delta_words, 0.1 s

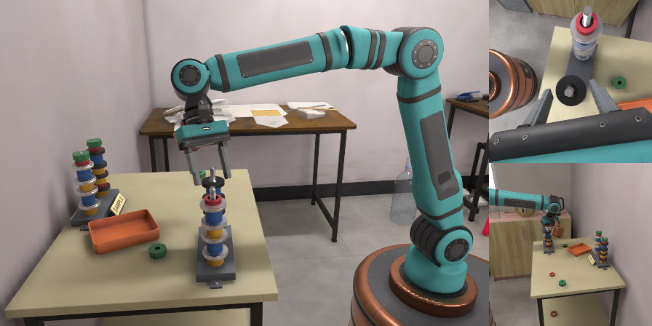R -74 322 768, 22 90 -38, -87 0 -50, 64. Camera 489, 0 35 94, 100 1 0

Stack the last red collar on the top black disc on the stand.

R left 6 up 6 away 14
